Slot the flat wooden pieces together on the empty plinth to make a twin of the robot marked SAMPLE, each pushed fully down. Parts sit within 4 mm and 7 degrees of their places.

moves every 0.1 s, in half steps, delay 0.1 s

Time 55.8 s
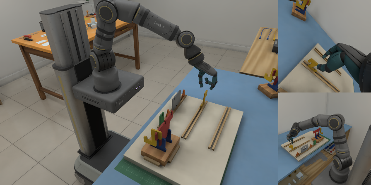C534 R565611426500600500584500445015t513520605i513559605m506536562e471536456

R500514500t500504500i500497500
R500530500t500506500i500495500
R498542500t500506500
R498546498t500505500i500495500
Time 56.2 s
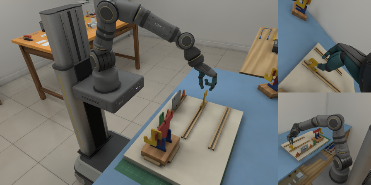C534 R565614426500600500584500445009t513524605i513556605m506536562e471536456

R498540498t500505500i500495500
R500530498t500505500i500495500
Rt500505500i501495500
R500508500t500505500i501495500
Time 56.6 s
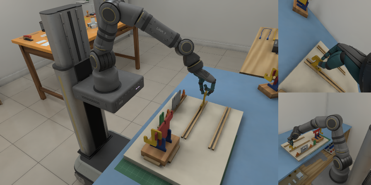C534 R565620425500600500584500445001t513530605i513550606m506536562e474538455

Rt500505500i501495500
Ri500495500
Rt500504498i500495498
Rt501507497i501492497m500500498
